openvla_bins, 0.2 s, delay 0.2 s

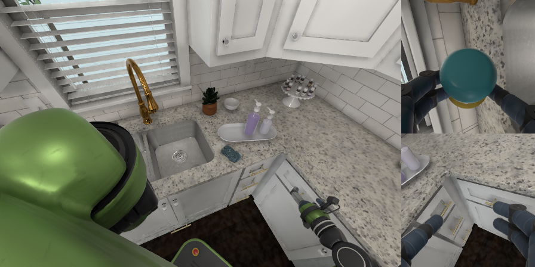R 406 243 595, 40 -13 91, 79 54 -28, 63, tips 0 -41 146, 12 39 147, -12 39 147. L -483 -16 874, -21 -35 91, -7 94 34, 37, tips 0 27 144, 12 -28 146, -12 -26 146. Base. Head 36 49. Camera 1673, 0 -66 -75

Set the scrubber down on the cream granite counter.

128 128 128 128 128 128 125 128 128 128 128 128 128 128 128 128 125 121 137 135 140 78 45 128 128 128 128 128 128 128 128 128 128 128 128 128 128
